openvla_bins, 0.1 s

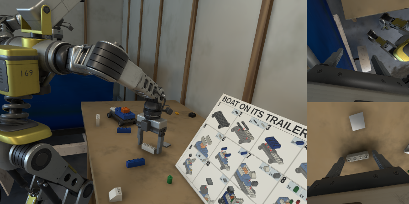R -15 172 847, -9 96 28, 78 24 -58, 85. L -543 -279 1199, -8 96 27, -3 27 -96, 86. Base. Camera 419, 9 -96 -27

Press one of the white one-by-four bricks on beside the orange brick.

128 128 128 128 128 128 122 128 128 128 128 128 128 200 128 128 128
